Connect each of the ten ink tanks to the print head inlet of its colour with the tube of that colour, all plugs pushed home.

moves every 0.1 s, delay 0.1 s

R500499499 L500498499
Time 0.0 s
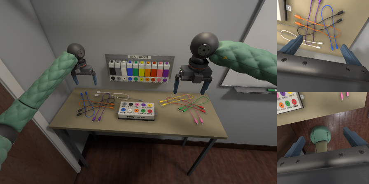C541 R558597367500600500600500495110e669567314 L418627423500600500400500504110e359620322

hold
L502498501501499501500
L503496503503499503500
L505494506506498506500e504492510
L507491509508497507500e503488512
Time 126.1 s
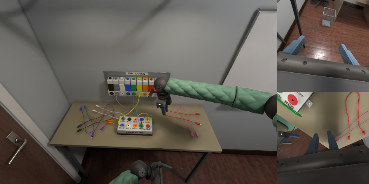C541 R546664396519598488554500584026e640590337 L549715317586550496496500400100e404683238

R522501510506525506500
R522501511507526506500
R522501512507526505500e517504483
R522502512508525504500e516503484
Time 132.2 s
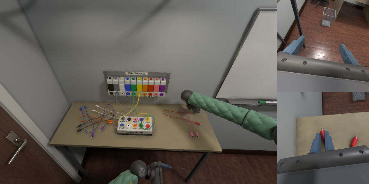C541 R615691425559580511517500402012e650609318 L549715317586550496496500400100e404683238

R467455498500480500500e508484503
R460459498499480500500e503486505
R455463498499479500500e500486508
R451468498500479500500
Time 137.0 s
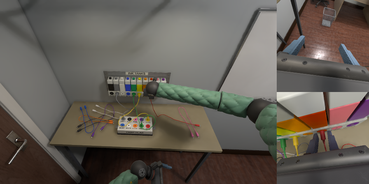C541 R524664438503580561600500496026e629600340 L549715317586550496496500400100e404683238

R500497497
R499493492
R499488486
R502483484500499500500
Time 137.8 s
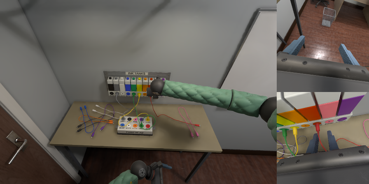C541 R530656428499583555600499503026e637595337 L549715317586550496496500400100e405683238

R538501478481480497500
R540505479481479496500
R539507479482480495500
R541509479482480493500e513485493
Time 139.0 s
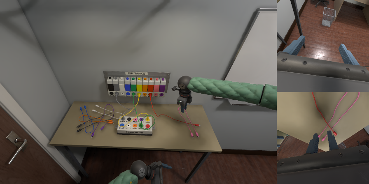C541 R583672404521597486557500582026e655578327 L549715317586550496496500400100e404683238

R535525488491480483500
R531525490492481484500
R524523493494483485500
R519521495496486487500e486505512
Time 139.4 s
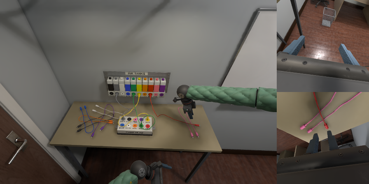C541 R597684400546587484533500594026e652580329 L549715317586550496496500400100e404683238

R514517496498489490500e487504511
R508512498499492493500
R504507498499495495500
R501503499
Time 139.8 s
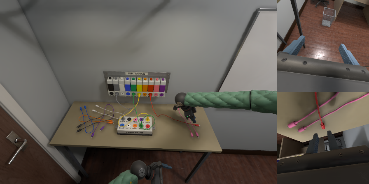C541 R601690399557581488521500598026e649581332 L549715317586550496496500400100e404683238

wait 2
R499498499
R500499499
R505502498
R510506497
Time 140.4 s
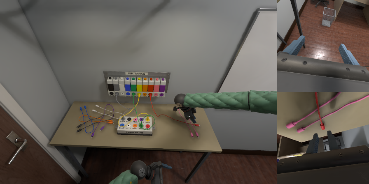C541 R602691400558581488520500598026e649581332 L549715317586550496496500400100e404683238

R513510496500501499500
R513513496
R510514496500501499500
R506513497500501499500
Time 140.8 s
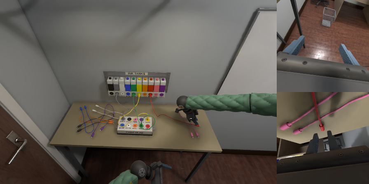C541 R607696399558580487521500598026e650584330 L549715317586550496496500400100e404683238

R503511498
R502508498
R501505498
R500502499
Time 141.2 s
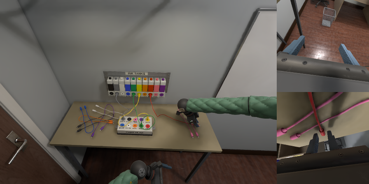C541 R609701398559580487522500598026e650586330 L549715317586550496496500400100e404683238

hold
hold
R499498499500500500474
hold
hold
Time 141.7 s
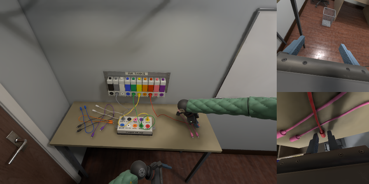C541 R609702398559580487522500598020e649586330 L549715317586550496496500400100e404683238

hold
hold
hold
R497487500500501500500
R493475500501502502500e502490502
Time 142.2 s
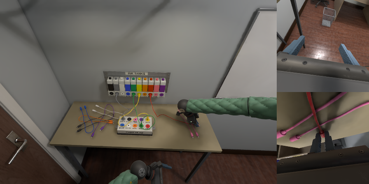C541 R609700398559580486522500597013e650586330 L549715317586550496496500400100e404683238

R486466502502506506500e506486499
R479462502503510511500e508489496
R470459504505513514500e508490495
R465459506506515516500e507491496
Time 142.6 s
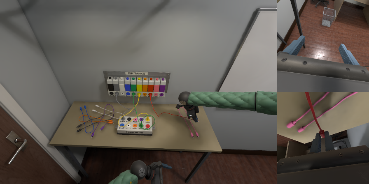C541 R601685400545588484535499594013e655579327 L549715317586550496496500400100e404683238

R461461508507515516500
R458462509508515516500
R457465509509515515500
R456467509509515514500
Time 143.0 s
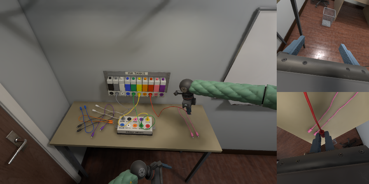C541 R584669404521597488555499584013e657577325 L549714317586550496496500400100e404683238

R453468509510515514500e498499502
R452470509511515514500e497500503
R450472509513515513500e495504504
R450475508513515512500e493505506
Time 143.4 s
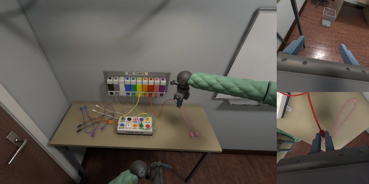C541 R564657408500600501572499569013e657577325 L549715317586550496496500400100e404683238

R447478507514515512500
R447482505514514511500
R446488501515515510500
R446494497515515509500
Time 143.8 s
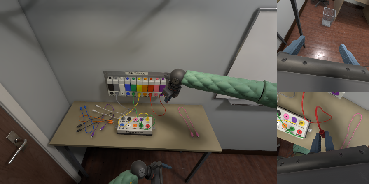C541 R542650410487596523586500552013e653580328 L549715317586550496496500400100e404683238

R448503492516515508500e481523510
R453511486517515507500e480528508
R461521480517515506500
R470528475517515505500
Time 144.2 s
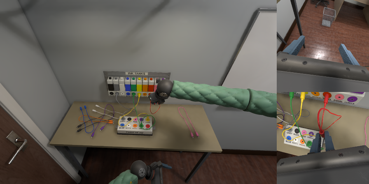C541 R525653407485588545594499534013e648588331 L549715317586550496496500400100e404683238

R480534473518515505500
R488535473518515504500
R494535474517514502500e486546485
R497530478515512501500e487537487
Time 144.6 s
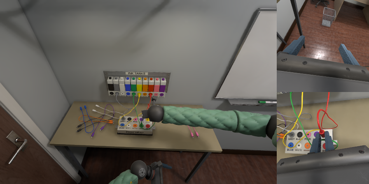C541 R517670395493571570599500510013e641612325 L549715317586550496496500400100e404683239

R499526483512510501500e488531488
R500522486510509500500
R501515491507506499500
R500510494504504500500
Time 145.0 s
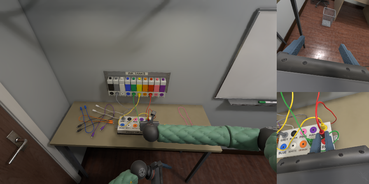C541 R518680389502560580600500497013e637624320 L549715317586550496496500400100e404683239

R499504497502502500500
R499500499
hold
hold
hold
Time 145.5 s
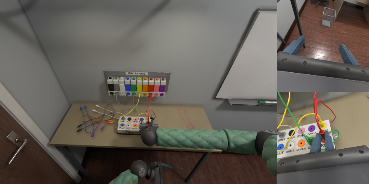C541 R518681388504559581600500496013e636626320 L549715317586550496496500400100e404683239

hold
R499492500
R499484501
R499476501e502489507
R499472499e502487508
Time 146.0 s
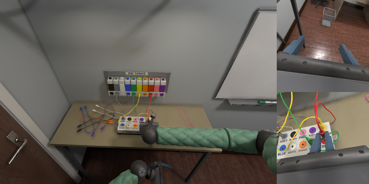C541 R518677389504559581600500495013e637625320 L549715317586550496496500400100e404683239

R498472494e503490506
R498477489e502494503
R498485485
R498492483
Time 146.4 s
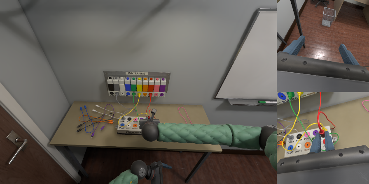C541 R518667385504559581600500496013e638621322 L549715317586550496496500400100e404683239

R499497488
R499498495
hold
hold
hold
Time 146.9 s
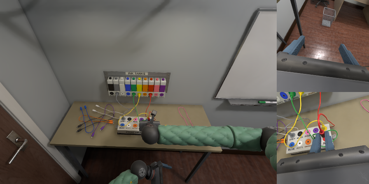C541 R517666383504559581600500496013e639621321 L549715317586550496496500400100e404683239

hold
R499506499
R499515499
R500523500e497507497
R499526501e497507498
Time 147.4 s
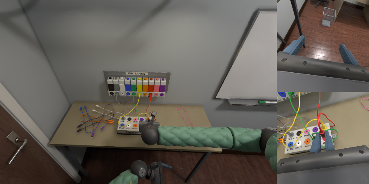C541 R517671383504559581600500495013e638624320 L549715317586550496496500400100e404683239

R499524504e496506499
R499518508
R500511511
R500506510
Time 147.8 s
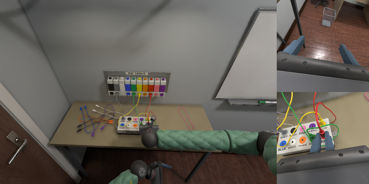C541 R518680386504559581600500495013e637626319 L549715317586550496496500400100e404683239

R500502507
R499500504
hold
hold
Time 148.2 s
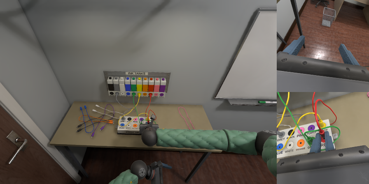C541 R518682389504559581600500496013e636626320 L549715317586550496496500400100e404683239

hold
R499503500502500500500
R498507500504500500500
R498508499
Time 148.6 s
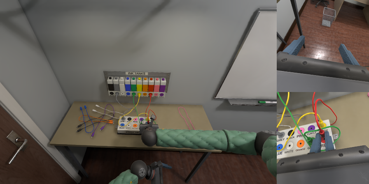C541 R518683389504557582600500495013e636627319 L549715317586550496496500400100e404683239

R499506499e498501501
R499505499
R499505499
R499508499499500500500
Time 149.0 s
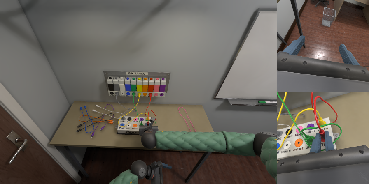C541 R517686389504556583600500496013e635628319 L549715317586550496496500400100e404683239

R500510499498500500500
R500511499497500500500
R500507500
hold
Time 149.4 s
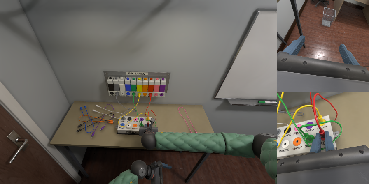C541 R517688389504557582600500496013e635629319 L549715318586550496496500400100e405683240

hold
R500505499498500500500
R500506499
hold
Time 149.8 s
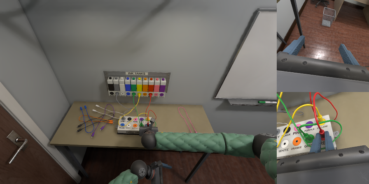C541 R517688389503557582600500496013e635629318 L549715318586550496496500400100e405683240

R500505499
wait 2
R500501499499500500500
R500498499501500500500e500497503
Re500497503
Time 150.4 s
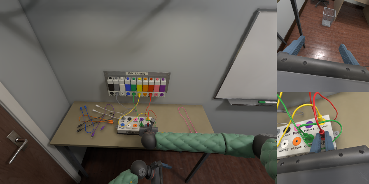C541 R517688389503556582600501496013e635629318 L549715318586550496496500400100e405683239

R500497499500500499513
hold
hold
R500498499501500500500
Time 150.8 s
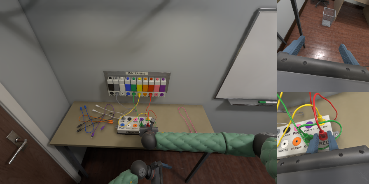C541 R518688389503557582600500496026e635628318 L549715317586550496496500400100e404683239

R499498499
R499493494
R499486489
R501480487499500500500
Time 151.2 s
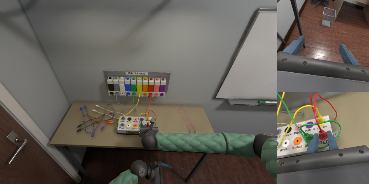C541 R518685386503556583600500496026e636628318 L549715317586550496496500400100e404683239

R504477488497500500500e509489502
R514477490490500500500e518480501
R525480493483500500500e526472499
R536486496478499501500e533465495
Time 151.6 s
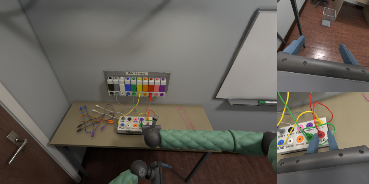C541 R524677383503567574600500496026e644620317 L549715317586550496496500400100e405683239

R542494499475499501500e534464492
R546498502473499501500e532464491
R544501503474499501500e526468493
R544503504474499501500e521472494
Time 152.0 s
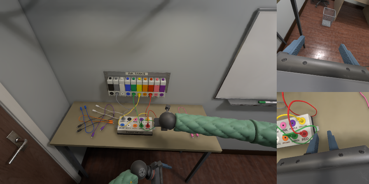C541 R542676383501589545600500498026e657606314 L549715317586550496496500400100e404683239

R544504504474499500500e516476495
R544504504473499500500e512480497
R544505503473499500500e507485500
R545505503474500500500e503489503
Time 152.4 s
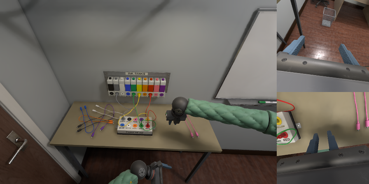C541 R561678385500600509600500499026e663597311 L549715317586550496496500400100e404683239

R544506503474500500500
R543507503473499500500
R542507502474499499500
R538509501477499499500
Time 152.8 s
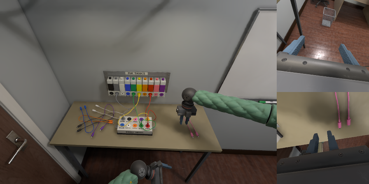C541 R580682387500595470600500500026e662595313 L549715317586550496496500400100e404683239

R533511500479499499500
R525512497482499499500
R516512496486499499500e484507514
R509511495491499499500
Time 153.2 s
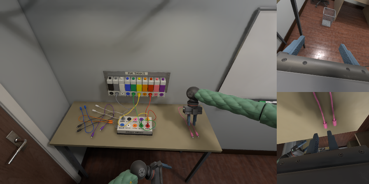C541 R592688386501584446600500502026e657598317 L549715317586550496496500400100e403683238

R503507496494500499500
R500504496
hold
hold
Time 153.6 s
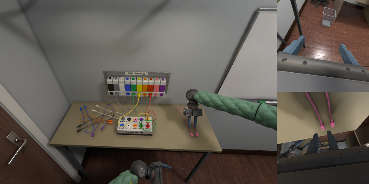C541 R593690385501581441600499502026e655599318 L549715317586550496496500400100e404683238

hold
R499502494500500500500
R499506488499500500500
R500511484498500500500
R500513485498500500500
